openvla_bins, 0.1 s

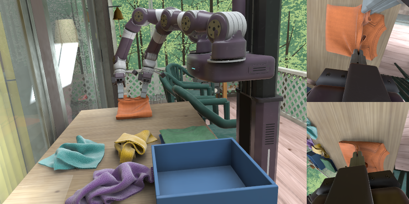R -176 -28 1287, 8 95 -31, -1 32 95, 3. L -55 -35 1290, -18 98 2, -6 -3 100, 5. Base. Camera 373, -8 -96 -26

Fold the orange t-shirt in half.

128 130 131 127 128 127 0 128 130 131 127 128 128 0 128 128 128
